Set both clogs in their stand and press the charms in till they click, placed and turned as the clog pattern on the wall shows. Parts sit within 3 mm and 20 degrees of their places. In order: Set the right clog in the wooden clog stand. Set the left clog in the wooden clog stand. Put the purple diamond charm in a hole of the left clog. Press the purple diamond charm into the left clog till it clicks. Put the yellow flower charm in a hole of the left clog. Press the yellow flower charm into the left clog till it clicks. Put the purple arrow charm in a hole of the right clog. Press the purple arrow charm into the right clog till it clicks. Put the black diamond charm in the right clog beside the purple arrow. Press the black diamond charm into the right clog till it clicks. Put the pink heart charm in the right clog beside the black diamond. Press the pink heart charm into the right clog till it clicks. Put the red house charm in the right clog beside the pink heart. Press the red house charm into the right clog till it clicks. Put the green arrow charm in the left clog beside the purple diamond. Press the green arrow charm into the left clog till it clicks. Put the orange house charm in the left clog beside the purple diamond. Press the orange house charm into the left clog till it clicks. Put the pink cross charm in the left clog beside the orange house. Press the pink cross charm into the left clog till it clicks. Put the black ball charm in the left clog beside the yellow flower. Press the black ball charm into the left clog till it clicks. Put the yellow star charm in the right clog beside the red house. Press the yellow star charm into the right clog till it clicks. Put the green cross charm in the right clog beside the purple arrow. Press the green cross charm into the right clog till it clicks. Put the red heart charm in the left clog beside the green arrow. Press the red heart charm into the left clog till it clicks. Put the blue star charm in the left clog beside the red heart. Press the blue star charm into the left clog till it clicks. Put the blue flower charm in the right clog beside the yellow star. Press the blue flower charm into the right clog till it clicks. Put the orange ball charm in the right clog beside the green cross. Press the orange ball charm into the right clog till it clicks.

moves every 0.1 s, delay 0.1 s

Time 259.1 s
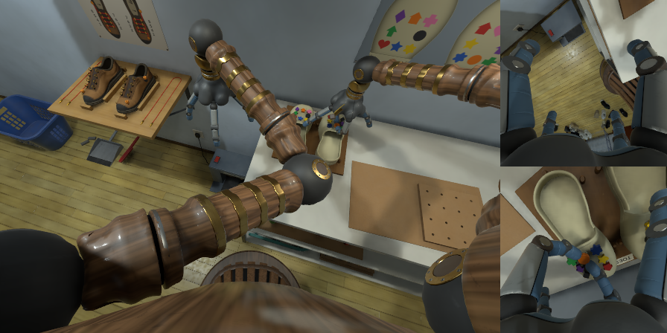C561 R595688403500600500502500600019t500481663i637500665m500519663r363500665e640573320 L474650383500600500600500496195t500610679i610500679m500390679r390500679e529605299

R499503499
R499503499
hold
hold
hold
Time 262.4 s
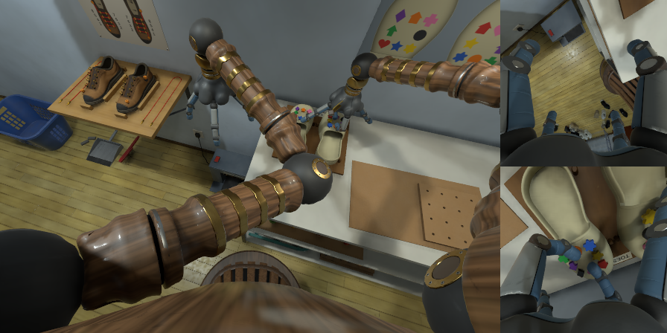C561 R595689409500600499502501600030t500477660i646500658m500526663r357500660e637574324 L474650384500600500600500496195t500610679i610500679m500390679r390500679e530605300

R500468495t500461518m500517515e506481497
R505460490t500480510m500518512e510474493
R511461481t500495503m500518507
R517469471t500497500m500518502
R523477464t500500499
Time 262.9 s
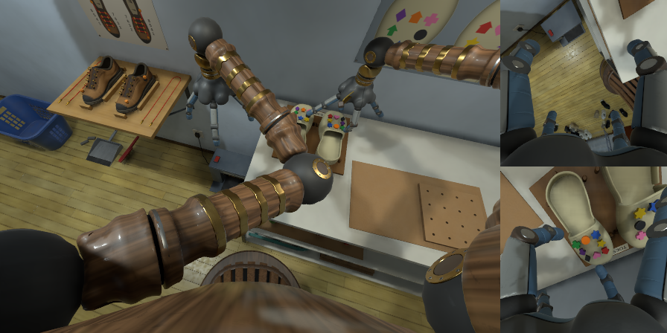C561 R599672403500600501502499600095t500439680i646500658m500553678r357500660e643563318 L474649383500600500600500496195t500610679i610500679m500390679r390500679e530605299

R527484460t500499499e526486466
R528489459e524485465
R528493458
R528495457
R528496458e519494463
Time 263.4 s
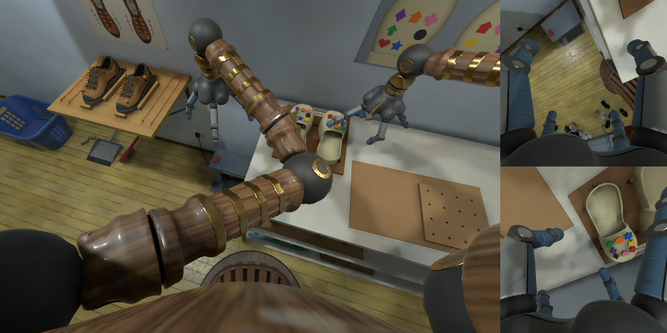C561 R613665381500600501502499600106t500437679i646500658m500563678r357500660e657554298 L474649384500600500600500496195t500610679i610500679m500390679r390500679e529605300

R529497458e517492462
R528497458e515491461
R528497457
R527497459
R526498461
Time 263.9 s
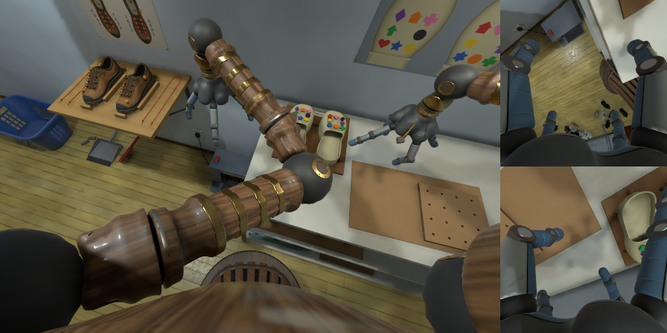C561 R629664359500600501502499600106t500437679i646500658m500563678r357500660e667548275 L474649384500600500600500496195t500610679i610500679m500390679r390500679e529605300

R522498467e506493469
R515498476e503495480
R508498487
R502499495
hold
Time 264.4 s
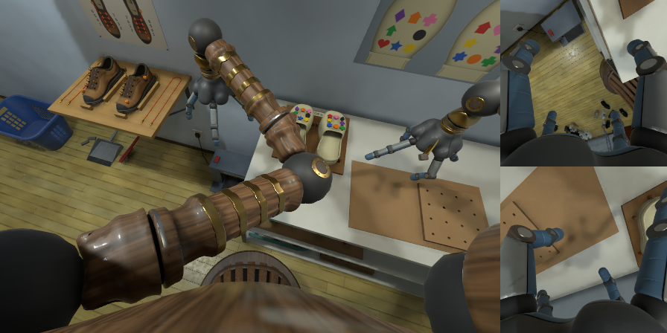C561 R638664346500600500502500600106t500437679i646500658m500563678r357500660e670546259 L474650384500600500600500496195t500610679i610500679m500390679r390500679e529605300

hold
hold
R499499498
hold
hold
hold
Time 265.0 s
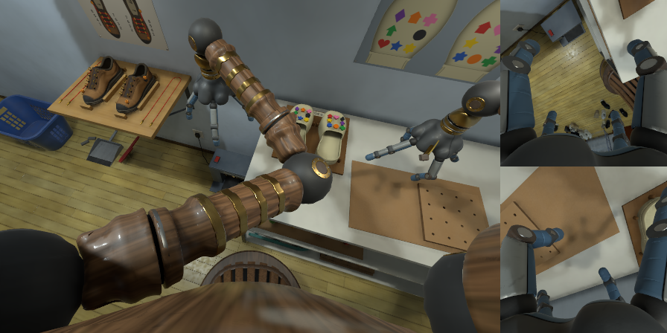C561 R638664346500600500502500600106t500437679i646500658m500563678r357500660e670546258 L474650384500600500600500496195t500610679i610500679m500390679r390500679e529605300

hold
hold
hold
hold
hold
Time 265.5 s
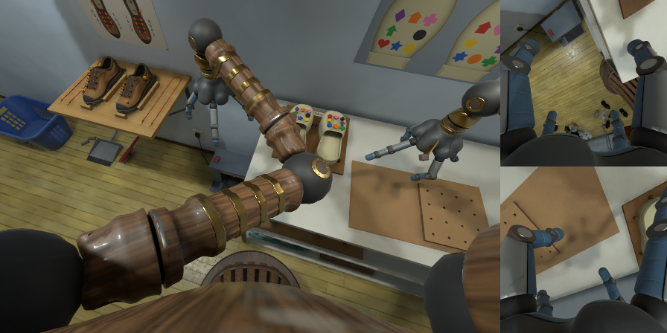C561 R638664346500600500502500600106t500437679i646500658m500563678r357500660e670546258 L474650384500600500600500496195t500610679i610500679m500390679r390500679e529605300

hold
hold
hold
hold
hold
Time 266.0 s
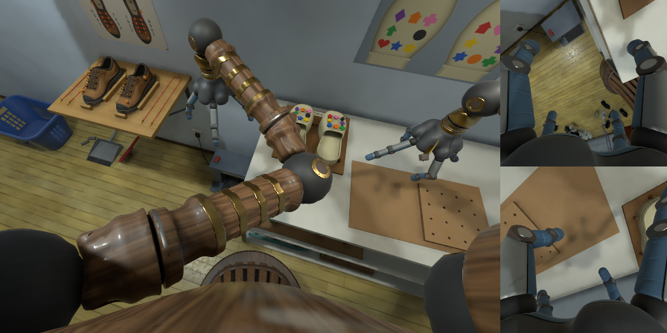C561 R638664346500600500502500600106t500437679i646500658m500563678r357500660e670546258 L474650384500600500600500496195t500610679i610500679m500390679r390500679e529605300

done
